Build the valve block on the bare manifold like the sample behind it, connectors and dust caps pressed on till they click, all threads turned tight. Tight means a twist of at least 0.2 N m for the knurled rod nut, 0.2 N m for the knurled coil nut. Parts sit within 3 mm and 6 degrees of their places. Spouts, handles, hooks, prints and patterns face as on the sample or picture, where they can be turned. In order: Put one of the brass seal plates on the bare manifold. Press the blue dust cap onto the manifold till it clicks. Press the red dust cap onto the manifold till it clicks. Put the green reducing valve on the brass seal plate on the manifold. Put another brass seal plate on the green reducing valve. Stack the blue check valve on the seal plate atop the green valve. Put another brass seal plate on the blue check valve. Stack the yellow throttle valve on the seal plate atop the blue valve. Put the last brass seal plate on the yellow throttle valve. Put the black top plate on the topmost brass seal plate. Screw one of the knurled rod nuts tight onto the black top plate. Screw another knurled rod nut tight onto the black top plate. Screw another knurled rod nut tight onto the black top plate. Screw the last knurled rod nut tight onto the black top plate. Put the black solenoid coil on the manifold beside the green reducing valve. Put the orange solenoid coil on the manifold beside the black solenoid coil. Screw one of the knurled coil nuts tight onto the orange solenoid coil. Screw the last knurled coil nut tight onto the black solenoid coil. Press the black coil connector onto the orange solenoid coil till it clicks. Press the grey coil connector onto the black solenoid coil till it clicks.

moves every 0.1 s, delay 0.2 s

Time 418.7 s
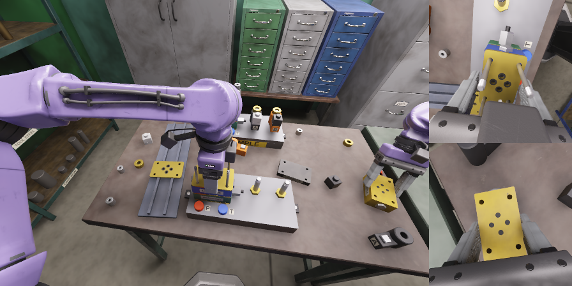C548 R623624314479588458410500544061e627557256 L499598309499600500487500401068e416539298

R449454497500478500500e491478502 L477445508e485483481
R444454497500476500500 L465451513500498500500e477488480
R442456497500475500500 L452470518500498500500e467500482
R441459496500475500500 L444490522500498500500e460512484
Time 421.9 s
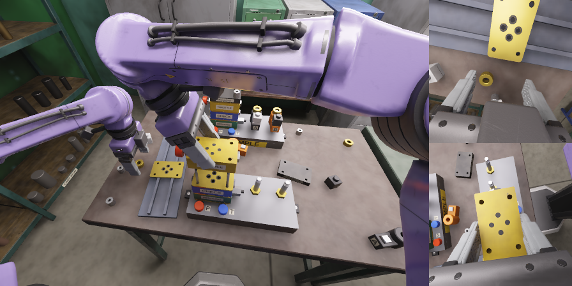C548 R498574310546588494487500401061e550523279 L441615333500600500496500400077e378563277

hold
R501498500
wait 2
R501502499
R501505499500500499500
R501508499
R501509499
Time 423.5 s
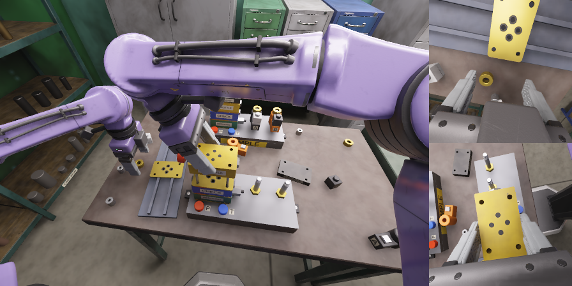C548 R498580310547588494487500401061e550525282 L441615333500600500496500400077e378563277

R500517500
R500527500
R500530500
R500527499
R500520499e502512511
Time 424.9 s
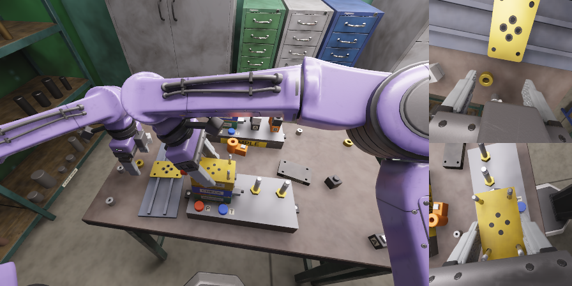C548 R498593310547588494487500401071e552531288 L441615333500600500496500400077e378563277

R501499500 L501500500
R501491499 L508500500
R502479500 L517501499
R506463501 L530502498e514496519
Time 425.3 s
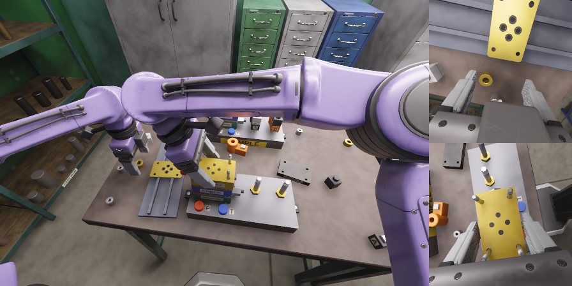C548 R498593310547588494487500401068e552531288 L441615333500600500496500400077e378563277

R513453504500501500509 L539504497e519495524
R529455509500503500500 L542506496e522495526
R545467514500505500500 L539507497500500500500e522495524
R557483519500507500500 L530508497
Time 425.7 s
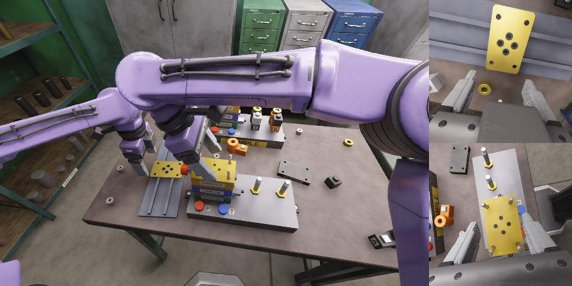C548 R500584310547588494486500401074e552526284 L449616332500600500496500400077e382562282

R562498521500508500500 L522507498
R563510521500508500500e550509504 L512505499
R562518520500507500500e551515507
R560525519500507500500e550521508 L502501500
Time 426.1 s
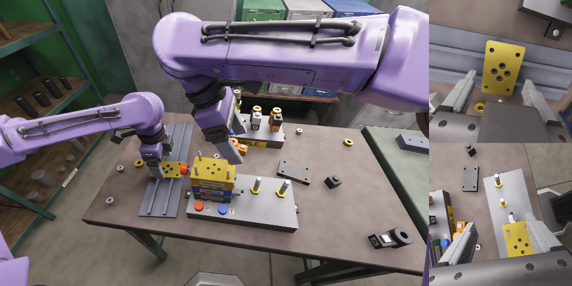C548 R516576316546588491480500402077e564522281 L459619331500600500496500400077e387560289

R559530519500507499500e547524507
R557535518500506499500
R554539518500506500500
R550543517500506500500
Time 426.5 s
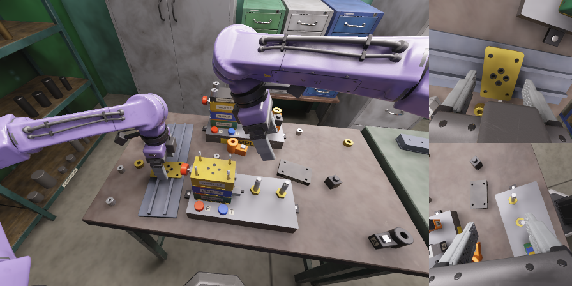C548 R536583322545588487472500404077e581528283 L461619331500600500496500400077e388560289

R547547516500506500500e536537505
R543551514500505500500e532540505
R538553512500504500500e528541505
R530551509500503500500e522539505
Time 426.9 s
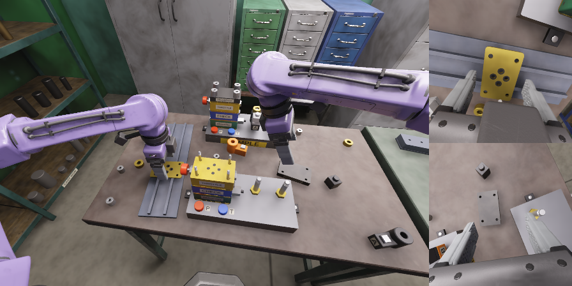C548 R552596328544588484465500406077e594539285 L461619331500600500496500400077e388560289

R522545507
R513536504501501500500
R507526503
R503515501
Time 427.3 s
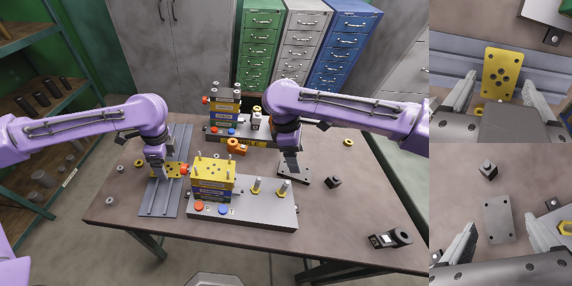C548 R563613332543588481461499408077e601551287 L461619331500600500496500400077e388560289

hold
hold
hold
hold
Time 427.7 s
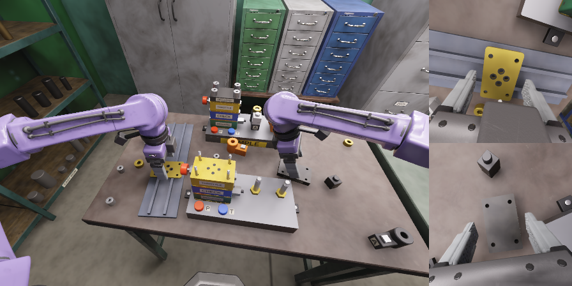C548 R565619333543589482461500408077e603555287 L461619331500600500496500400077e388560289

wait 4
L500505500
L500510500
L500513500
L500512500
L500508500
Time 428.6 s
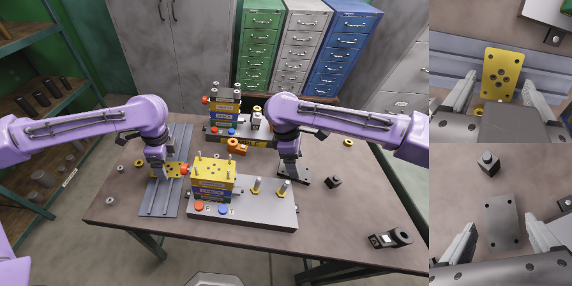C548 R565619333543589482461500408077e603555287 L461621331500600500496500400077e388560290

hold
hold
L500500500500500500460
L500500500500500500460
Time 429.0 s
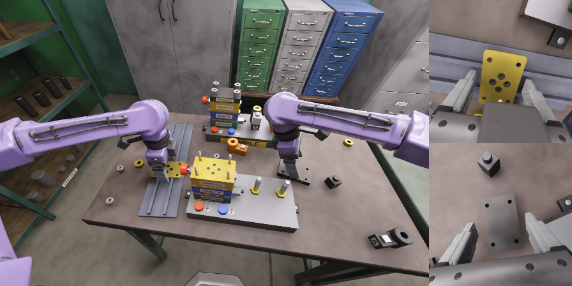C548 R565619333543589482461500408077e603555287 L461624331500600500496500400077e388562290

L500500500500500500460
L500500500500500500490
L500498500500500500490
L500490500500500500490
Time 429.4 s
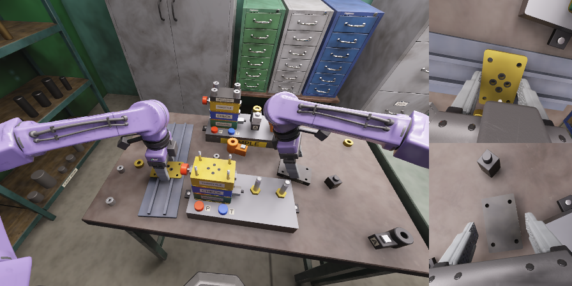C548 R565619333543589482461500408077e603555287 L461624331500600500496500400061e388562290

L500478500
L501460499e502485497
R500500500 L503444499e503479496
L505434497
L508430495500501500500
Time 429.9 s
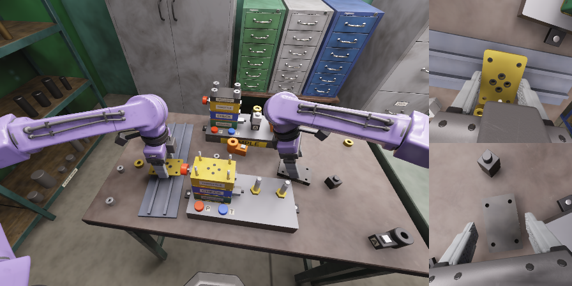C548 R565619332543589482461500408077e603555287 L461618331500600500496500400061e388559289

L513429492
L518431489e518464497
L525434485500502500500e522465499
L532440481
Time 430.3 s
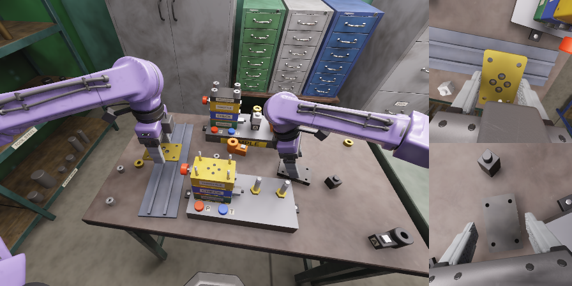C548 R565619333543589482461500408077e603556287 L463597330500600500496500400061e391549288

L541451476500503500500
L549464471500504500500
L555482467500504500500e537476507
L556496466500504500500e537483510
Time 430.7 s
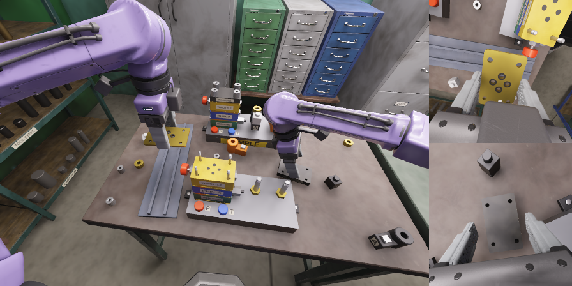C548 R565619333543589482461500408077e603556287 L473577325500600500494500400061e399538287

L551509469500504500500
L543517474
L531519482500503499500
L520517488
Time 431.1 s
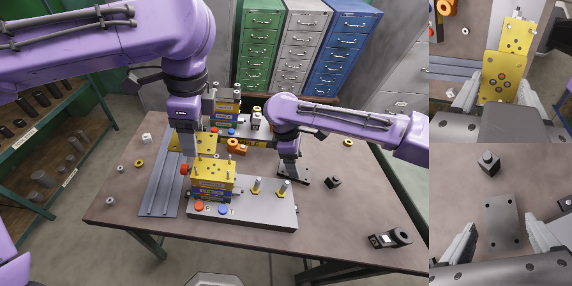C548 R565620333543589482461500408077e603556287 L490574315499600500489500401061e411531290

L510511494
hold
hold
hold
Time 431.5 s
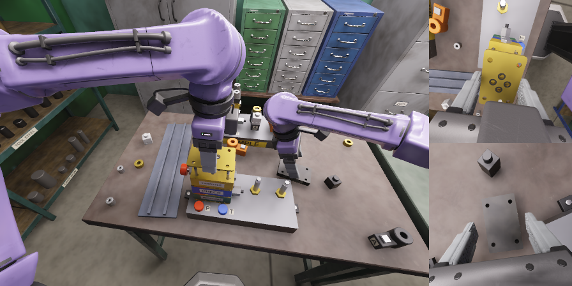C548 R565620333543589482461500408077e603556287 L498579310500600500487500401061e416531293

hold
L500503500
L500506500
L500509500500499501500
L500510499
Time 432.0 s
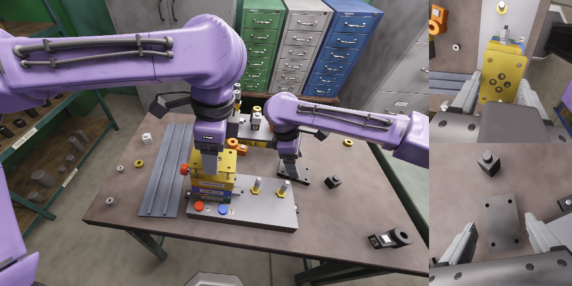C548 R565620333543589482461500408077e603556287 L499580310500600500487500401061e417531293

L500510499
L500509499500500500500
L500506500
L500503500
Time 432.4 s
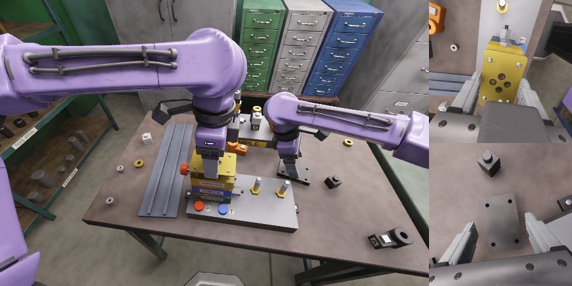C548 R565620333543589482461500408077e603556287 L499584309499600500488500401061e417532294

hold
hold
L500500500
L500498500500500498500
Le497505502
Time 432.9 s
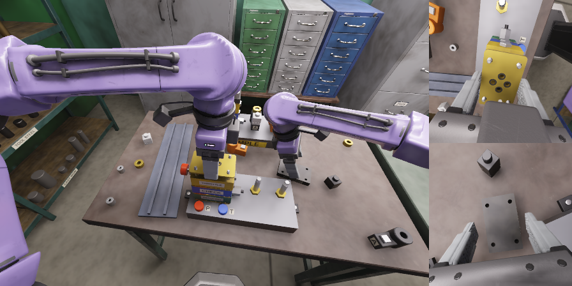C548 R565620333543589482461500408077e603556288 L499584310499600500487500401061e417532294

hold
hold
L500499500
L500500500
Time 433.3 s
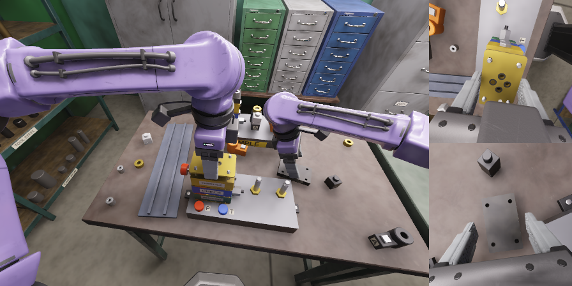C548 R565619333543589482461500408077e603556287 L499584309501600500487500401061e416533294

hold
L500501500
L500502500
L500502500
hold
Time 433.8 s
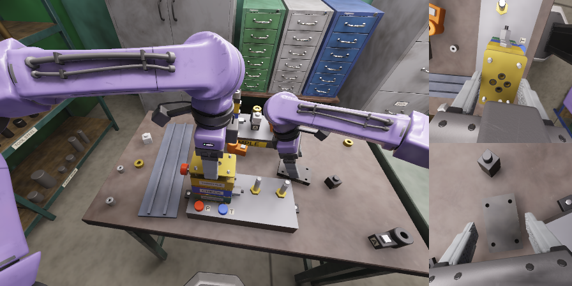C548 R565619333543589482461500408077e603556287 L499584310501600500487500401061e416533294

hold
hold
L500505499
L500510499
L500513499
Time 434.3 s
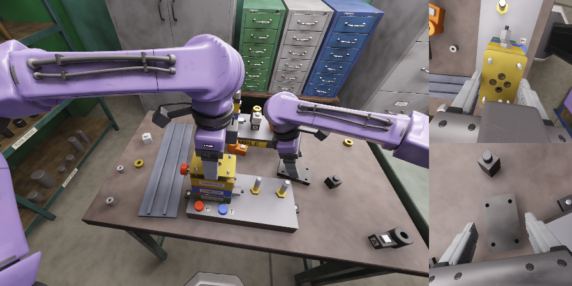C548 R565619333543589482461500408077e603556287 L499585310501600500487500401061e416533295

L500512500
hold
L500503500
hold
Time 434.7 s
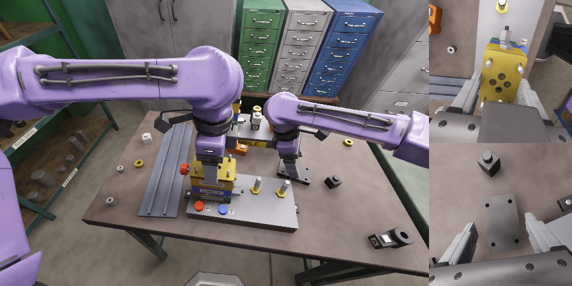C548 R565619333543589482461500408077e603556287 L499588309501600500487500401061e416535295

hold
hold
R499507500
R499515500
R499521500
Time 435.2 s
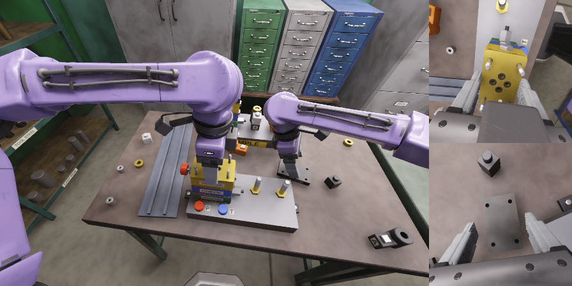C548 R565619333543589482461500408077e603556287 L499589310501600500487500401061e416535296

R500521500
R500515500
Re500507502
hold
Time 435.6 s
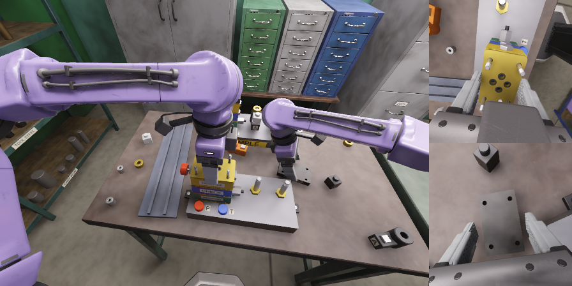C548 R565625333543588482461500408077e603558288 L499589310501600500487500401061e416535296

R500500500500501500460 L500500500500500501510
R500500500500501500460 L500500500500500501507
R500500500500500500460
hold
